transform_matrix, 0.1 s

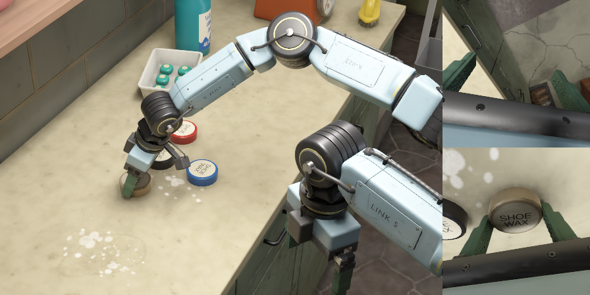R 485 -633 23, 23 -24 -94, 71 70 -1, 70. L 419 -49 289, 0 0 -100, 0 100 0, 110. Camera 881 540 1078, -36 -70 -62, -90 44 2
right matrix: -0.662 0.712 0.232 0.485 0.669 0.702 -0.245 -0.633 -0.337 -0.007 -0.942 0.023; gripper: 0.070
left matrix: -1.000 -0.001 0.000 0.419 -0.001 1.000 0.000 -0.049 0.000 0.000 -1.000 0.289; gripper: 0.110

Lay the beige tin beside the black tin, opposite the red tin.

right matrix: -0.656 0.719 0.230 0.485 0.675 0.695 -0.247 -0.633 -0.337 -0.007 -0.941 0.022; gripper: 0.085
